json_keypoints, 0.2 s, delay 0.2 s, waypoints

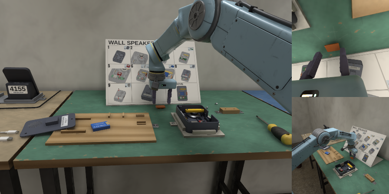R 747 -37 836, 0 -1 -100, 23 97 0, 50. Base. Camera 79 264 1091, 89 -34 -31, -35 -94 3
{"arm": {"points": [746.5, -35.9, 956.3, 738.8, -70.5, 836.4, 755.0, -2.6, 836.1]}, "base": [0.0, 0.0, 0.000]}

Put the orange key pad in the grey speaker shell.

{"arm": {"points": [744.0, -35.2, 940.2, 736.2, -69.9, 820.4, 752.5, -1.9, 820.1]}, "base": [-0.2, 0.1, 0.000]}
